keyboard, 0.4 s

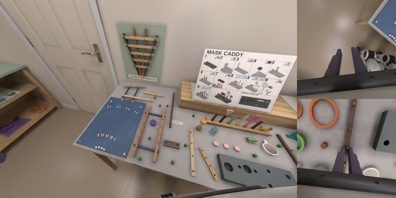R 691 533 82, 1 100 0, -97 1 26, 11. L -483 350 79, 0 100 0, 87 0 49, 30. Base. Head -7 45. Camera 548, 0 71 71, 100 0 0

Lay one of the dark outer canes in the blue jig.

R> r18 x11
